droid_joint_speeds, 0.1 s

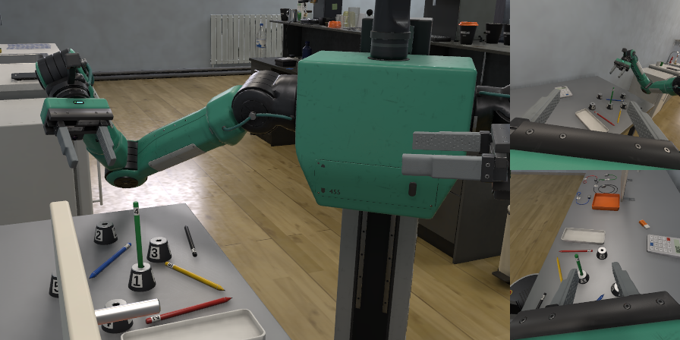R joints -14 60 53 123 -70 89 -34, 411 -448 1068, 52 61 -60, 80 -59 11, 55. L joints 54 27 -20 100 -65 72 -38, 583 83 1178, -4 -100 -7, -100 4 -4, 110. Torso joints 559. Camera 1204 91 1343, -91 -29 -30, -31 95 1

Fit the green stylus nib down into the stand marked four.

[-0.04, 0.14, -0.43, -0.19, 0.18, 0.16, -0.43, 0.50, -0.01, 0.01, 0.01, 0.01, 0.01, 0.00, 0.00, 0.00, 0.000]
